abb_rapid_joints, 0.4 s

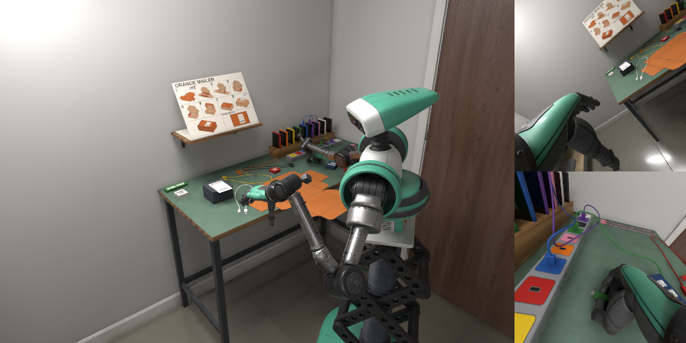R joints 50 37 11 36 -24 -75 111, 477 -739 845, 30 -27 -91, -68 -73 0, 2, tips 18 34 105, 18 59 106, 7 43 68, -10 40 61, -21 40 55. L joints 7 48 45 132 85 -96 -6, 370 342 1129, 24 -13 -96, -84 46 -27, 96, tips 15 12 123, 21 -106 124, 4 -106 125, -13 -107 122, -28 -104 102. Torso joints 273. Base. Camera -55 1312 1763, 37 -83 -42, -92 -39 -4
T_ROB_R: MoveAbsJ [50.0,37.3,11.2,35.5,-24.4,-75.3,111.4], vmax, fine, tool0;
T_ROB_R: g_MoveTo 2.1;
T_ROB_R: Set_thumb [17.9,34.2,104.8];
T_ROB_R: Set_index [18.5,59.1,105.9];
T_ROB_R: Set_middle [6.7,43.4,68.2];
T_ROB_R: Set_ring [-10.0,40.1,60.8];
T_ROB_R: Set_little [-21.2,39.9,54.8];
T_ROB_L: MoveAbsJ [7.2,47.8,44.7,132.2,85.1,-96.3,-6.3], vmax, fine, tool0;
T_ROB_L: g_MoveTo 96.0;
T_ROB_L: Set_thumb [15.1,12.0,123.1];
T_ROB_L: Set_index [21.1,-105.7,124.2];
T_ROB_L: Set_middle [4.0,-106.2,125.3];
T_ROB_L: Set_ring [-12.5,-106.9,121.5];
T_ROB_L: Set_little [-28.1,-104.4,102.2];
Set_torso [272.7];
Set_base [0.0,0.0,0.0];

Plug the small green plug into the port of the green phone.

T_ROB_R: MoveAbsJ [47.7,37.4,12.3,40.5,-23.6,-78.3,109.8], vmax, fine, tool0;
T_ROB_R: g_MoveTo 0.2;
T_ROB_R: Set_thumb [18.4,42.3,102.0];
T_ROB_R: Set_index [20.0,51.3,103.3];
T_ROB_R: Set_middle [6.8,43.4,64.3];
T_ROB_R: Set_ring [-9.9,41.1,57.2];
T_ROB_R: Set_little [-21.3,40.8,52.2];
T_ROB_L: MoveAbsJ [7.1,47.8,44.7,132.2,85.2,-96.3,-6.3], vmax, fine, tool0;
Set_base [-0.1,-0.1,0.0];
